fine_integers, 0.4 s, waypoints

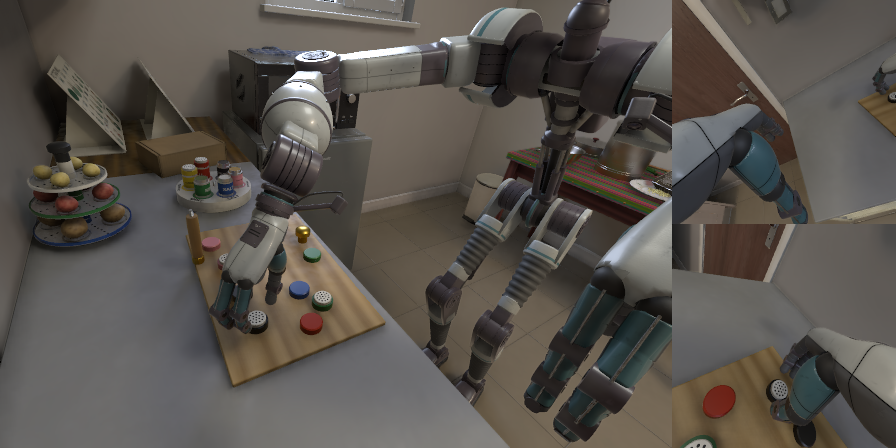R 853 -66 872, 0 0 -100, 94 35 0, 52, tips 21 23 154, 30 94 155, 6 95 154. L 721 318 1079, 0 0 -100, -100 0 0, 119, tips 22 14 152, 30 -130 154, 6 -130 154. Base. Camera 1030 312 1311, -56 -63 -53, -78 61 10
85301,-6635,87232,-17864,-25809,-26,5159,2100,2259,15354,2970,9429,15460,588,9488,15422,72114,31810,107898,22218,-22209,-4,11900,2155,1354,15194,2991,-12967,15357,582,-13018,15446,0,0,0

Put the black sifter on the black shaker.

85362,-6578,84880,-17871,-25818,-36,4627,2109,2560,15354,2970,9229,15460,588,9388,15422,72133,31818,107884,22217,-22207,-12,11900,2155,1354,15194,2991,-12967,15357,582,-13018,15446,10,-14,1
